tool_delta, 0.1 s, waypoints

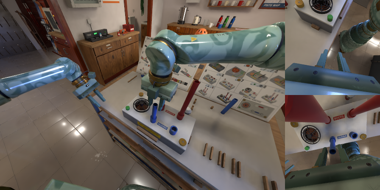R 52 296 248, 0 100 0, 81 0 -58, 34. L -225 381 339, 50 84 -21, -38 0 -93, 32. Base. Camera 493, 0 70 72, 100 0 0

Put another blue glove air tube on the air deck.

R500510440500500502500 L501500499501500500500 B500500500
